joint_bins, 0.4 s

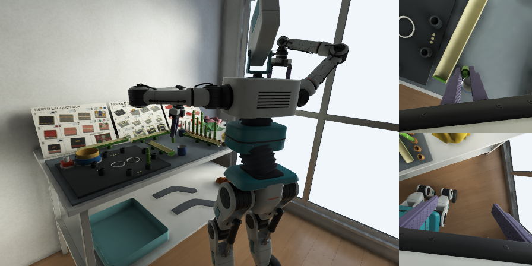R joints 6 133 26 107 -38 102 -149, 300 -322 1225, 0 0 -100, 0 -100 0, 128. L joints 85 76 -84 131 -100 94 109, 360 340 933, 10 14 -99, 82 -58 1, 19. Torso joints 363. Base. Camera -771 600 1285, 90 -34 -28, -34 -94 3

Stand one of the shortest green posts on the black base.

128 128 128 128 128 128 128 255 121 193 134 122 130 110 59 0 128 128 128 128
